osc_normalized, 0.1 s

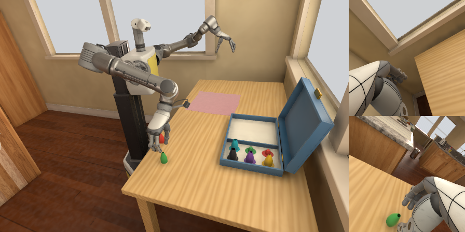R 314 -689 86, 0 0 -100, -46 -89 0, 36, tips 14 25 134, 26 76 135, 7 77 135, -11 44 71. L 626 249 244, 0 0 -100, -100 0 0, 104, tips 9 10 133, 25 -112 135, 6 -113 135, -11 -113 131. Base. Camera 511 -1306 601, -18 84 -51, 98 15 -9

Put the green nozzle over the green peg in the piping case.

[0.003, -0.003, -0.029, 0.000, 0.000, 0.000, 0.30, 0.000, 0.000, 0.000, 0.000, 0.009, 0.000, 0.000, 0.000, 0.000, 0.000, 0.000, 0.000, 0.000, 0.000, 0.000, 0.000, 0.000, 0.000, -1.00, 0.000, 0.000, 0.000, 0.000, 0.000, 0.000, 0.000, 0.000, 0.000, 0.000, 0.000, 0.000, 0.000, 0.000, 0.000]
